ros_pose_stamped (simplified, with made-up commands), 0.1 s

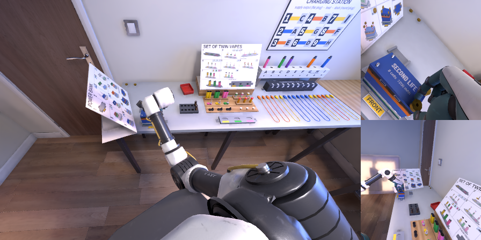R 579 -234 102, 1 -1 -100, 97 -25 2, 6, tips 9 32 124, 21 60 125, 7 45 78, -10 40 69, -21 39 62. Base. Head -32 47. Camera 77 -45 646, 55 -36 -75, -53 -85 2
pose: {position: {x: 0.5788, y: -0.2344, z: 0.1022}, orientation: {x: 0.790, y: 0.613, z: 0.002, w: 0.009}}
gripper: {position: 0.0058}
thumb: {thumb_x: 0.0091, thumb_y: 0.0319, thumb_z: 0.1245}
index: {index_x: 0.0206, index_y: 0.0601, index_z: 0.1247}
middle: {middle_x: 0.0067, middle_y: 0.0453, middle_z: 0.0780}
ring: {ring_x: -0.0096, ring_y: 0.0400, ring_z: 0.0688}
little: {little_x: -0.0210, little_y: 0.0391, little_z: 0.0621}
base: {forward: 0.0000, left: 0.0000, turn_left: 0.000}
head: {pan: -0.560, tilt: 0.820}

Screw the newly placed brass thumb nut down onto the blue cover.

pose: {position: {x: 0.5789, y: -0.2338, z: 0.1024}, orientation: {x: 0.790, y: 0.613, z: 0.003, w: 0.009}}
gripper: {position: 0.0000}
thumb: {thumb_x: 0.0196, thumb_y: 0.0476, thumb_z: 0.1196}
index: {index_x: 0.0177, index_y: 0.0460, index_z: 0.1198}
ring: {ring_x: -0.0097, ring_y: 0.0400, ring_z: 0.0689}
little: {little_x: -0.0207, little_y: 0.0391, little_z: 0.0614}
head: {pan: -0.559, tilt: 0.821}
